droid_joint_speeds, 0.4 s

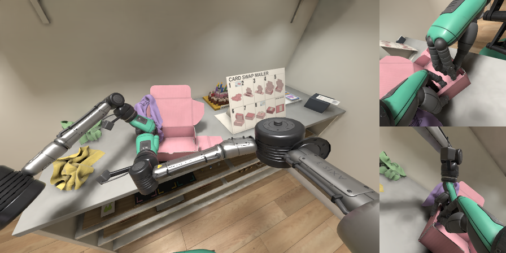R joints 83 9 -104 104 2 -86 101, 496 125 83, 52 9 -85, 84 12 53, 0, tips 14 51 121, 22 53 126, 4 49 124, -13 47 122, -28 49 110. L joints 65 30 -50 70 86 -86 -69, 559 134 48, 2 7 -100, 11 99 8, 5, tips 17 -37 123, 27 -57 125, 1 -56 123, -10 -43 56, -22 -42 51. Torso joints 231. Base. Head -6 33. Camera 146 -10 490, 75 -8 -66, -10 -99 1

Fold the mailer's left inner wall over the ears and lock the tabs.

[-0.01, 0.00, -0.02, -0.01, -0.01, 0.01, 0.02, 1.00, -0.006, -0.049, 0.027, 0.003, 0.027, 0.014, -0.001, 0.013, 0.008, 0.000, 0.000, 0.000, 0.000, 0.000, 0.000, 0.00, 0.00, 0.00, -0.01, 0.00, 0.00, 0.00, 1.00, 0.000, 0.000, 0.000, 0.000, 0.000, 0.000, 0.000, 0.000, 0.000, 0.000, 0.000, 0.000, 0.000, 0.000, 0.000, 0.000, 0.000, 0.000, 0.000, 0.00, 0.00]
